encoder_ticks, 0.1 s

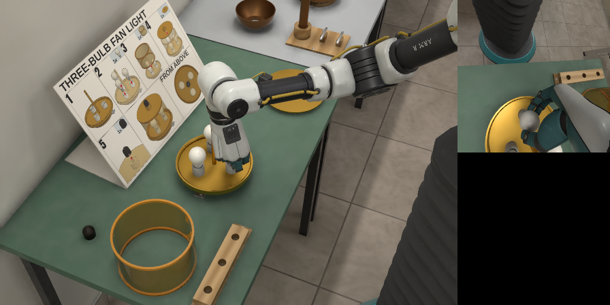R joints 10 37 87 44 -101 -89, 358 -477 104, -7 -49 -87, -1 87 -49, 33, tips 16 21 124, 24 69 125, 6 69 125, -10 43 56, -22 42 51. Torso joints 439. Base. Camera 731 347 1115, -27 -61 -75, -91 41 -1
2166,2468,3033,2549,893,1033,33,16,21,124,24,69,125,6,69,125,-10,43,56,-22,42,51,439,0,0,2048

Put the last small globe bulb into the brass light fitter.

2176,2483,3004,2564,950,1334,18,17,45,118,22,57,122,6,58,121,-10,43,56,-21,41,51,439,0,0,2048
